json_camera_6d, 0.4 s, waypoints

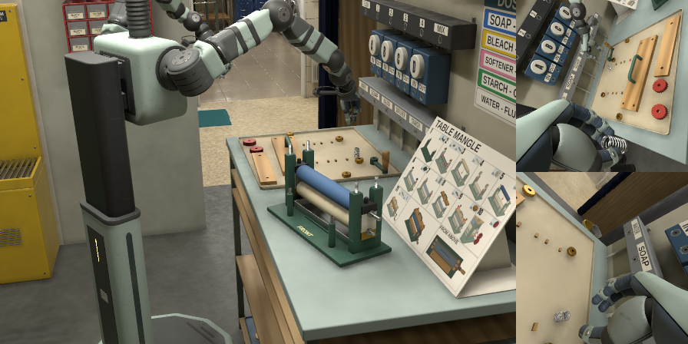R 302 -169 2000, 15 93 34, 38 -37 85, 27, tips 12 19 104, 20 59 106, 5 59 105, -8 34 55. L -130 -364 2211, 8 88 47, -94 -9 34, 12, tips 13 -26 104, 19 -51 105, 5 -49 105, -8 -36 47. Base. Camera 1605, -3 -93 -38
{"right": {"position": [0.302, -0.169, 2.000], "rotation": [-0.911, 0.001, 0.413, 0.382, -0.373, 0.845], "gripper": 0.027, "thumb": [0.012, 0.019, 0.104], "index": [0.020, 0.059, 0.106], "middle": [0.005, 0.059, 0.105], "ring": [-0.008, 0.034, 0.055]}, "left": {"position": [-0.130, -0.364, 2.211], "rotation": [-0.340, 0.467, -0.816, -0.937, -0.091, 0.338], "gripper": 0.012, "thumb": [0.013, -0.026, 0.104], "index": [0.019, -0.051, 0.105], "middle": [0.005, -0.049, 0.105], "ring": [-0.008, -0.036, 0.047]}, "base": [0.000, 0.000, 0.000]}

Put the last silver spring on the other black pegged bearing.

{"right": {"position": [0.336, -0.155, 2.022], "rotation": [-0.820, -0.085, 0.566, 0.558, -0.336, 0.758], "gripper": 0.027, "thumb": [0.012, 0.019, 0.104], "index": [0.020, 0.059, 0.106], "middle": [0.005, 0.059, 0.105], "ring": [-0.008, 0.034, 0.055]}, "left": {"position": [-0.130, -0.364, 2.211], "rotation": [-0.340, 0.466, -0.817, -0.937, -0.091, 0.338], "gripper": 0.000, "thumb": [0.012, -0.032, 0.102], "index": [0.019, -0.046, 0.103], "middle": [0.006, -0.046, 0.103], "ring": [-0.008, -0.036, 0.047]}, "base": [0.000, 0.000, 0.000]}
